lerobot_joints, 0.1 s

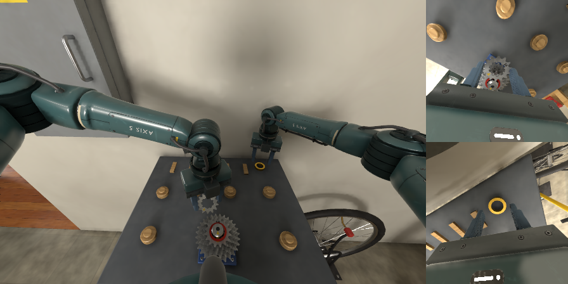R joints 87 28 -96 61 -89 82 -130, 595 -209 46, 0 0 -100, -29 -96 0, 56. L joints 109 18 -107 113 -77 73 -68, 355 15 112, 0 0 -100, 37 -93 0, 57. Torso joints 416. Base. Head 0 35. Camera 117 0 481, 81 0 -58, 0 -100 0
{"right_j1.pos": 87.0, "right_j2.pos": 27.6, "right_j3.pos": -96.0, "right_j4.pos": 60.6, "right_j5.pos": -88.9, "right_j6.pos": 82.1, "right_j7.pos": -129.9, "right_grip.pos": 51, "left_j1.pos": 108.8, "left_j2.pos": 17.6, "left_j3.pos": -107.2, "left_j4.pos": 112.6, "left_j5.pos": -77.3, "left_j6.pos": 72.9, "left_j7.pos": -67.5, "left_grip.pos": 52, "t1.pos": 416.4, "forward.pos": 0.0, "left.pos": 0.0, "turn_left.pos": 0.0, "pan.pos": 0.0, "tilt.pos": 35.5}

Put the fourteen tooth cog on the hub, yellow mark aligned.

{"right_j1.pos": 87.0, "right_j2.pos": 27.6, "right_j3.pos": -96.0, "right_j4.pos": 60.7, "right_j5.pos": -88.9, "right_j6.pos": 82.0, "right_j7.pos": -129.9, "right_grip.pos": 51, "left_j1.pos": 109.8, "left_j2.pos": 14.7, "left_j3.pos": -106.5, "left_j4.pos": 115.8, "left_j5.pos": -76.5, "left_j6.pos": 71.7, "left_j7.pos": -52.4, "left_grip.pos": 40, "t1.pos": 416.4, "forward.pos": -0.1, "left.pos": 0.2, "turn_left.pos": 0.0, "pan.pos": -0.1, "tilt.pos": 35.5}
